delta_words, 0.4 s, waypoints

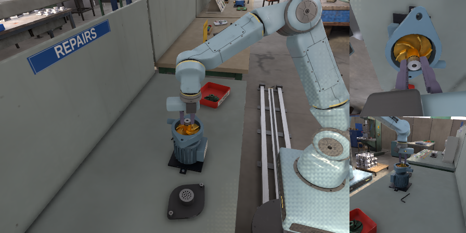R 29 461 579, -1 100 -1, -100 -1 1, 23. Camera 648, -3 61 79, 100 6 0

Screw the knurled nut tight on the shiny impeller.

R left 4 near 8 cw 49 tipright 1 close 6
